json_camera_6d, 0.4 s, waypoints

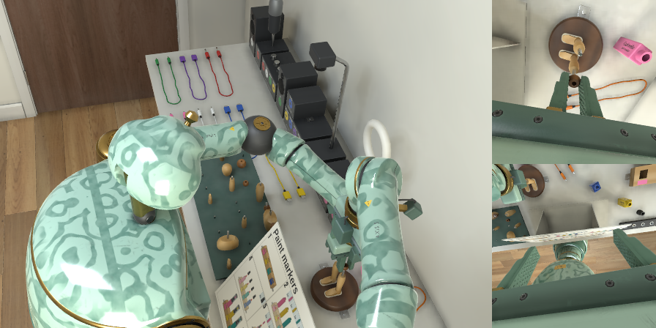R 193 172 1045, -4 69 72, 34 69 -64, 110. L 245 249 1401, -3 69 73, 96 -17 20, 16. Base. Camera 1322, 4 -69 -72
{"right": {"position": [0.193, 0.172, 1.045], "rotation": [0.941, -0.217, 0.259, 0.335, 0.690, -0.642], "gripper": 0.110}, "left": {"position": [0.245, 0.249, 1.401], "rotation": [-0.260, -0.707, 0.658, 0.965, -0.166, 0.204], "gripper": 0.016}, "base": [0.000, 0.000, 0.000]}

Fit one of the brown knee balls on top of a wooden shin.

{"right": {"position": [0.193, 0.171, 1.045], "rotation": [0.941, -0.217, 0.259, 0.336, 0.689, -0.642], "gripper": 0.110}, "left": {"position": [0.244, 0.264, 1.418], "rotation": [-0.261, -0.704, 0.660, 0.965, -0.168, 0.203], "gripper": 0.000}, "base": [0.000, 0.000, 0.000]}
